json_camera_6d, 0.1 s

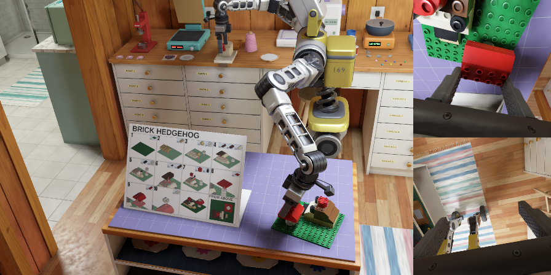R 84 -463 2148, 8 84 54, 24 -54 80, 110. L 257 220 1348, -22 70 67, -52 50 -69, 63. Base. Camera 1019, -8 -83 -55
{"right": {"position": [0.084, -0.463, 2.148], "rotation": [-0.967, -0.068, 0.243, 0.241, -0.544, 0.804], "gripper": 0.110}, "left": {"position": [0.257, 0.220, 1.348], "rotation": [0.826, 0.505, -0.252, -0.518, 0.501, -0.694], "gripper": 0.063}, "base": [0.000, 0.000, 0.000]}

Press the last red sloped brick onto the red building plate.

{"right": {"position": [0.083, -0.463, 2.146], "rotation": [-0.967, -0.068, 0.244, 0.241, -0.546, 0.802], "gripper": 0.110}, "left": {"position": [0.257, 0.224, 1.350], "rotation": [0.828, 0.499, -0.256, -0.518, 0.506, -0.690], "gripper": 0.053}, "base": [0.000, 0.000, 0.000]}
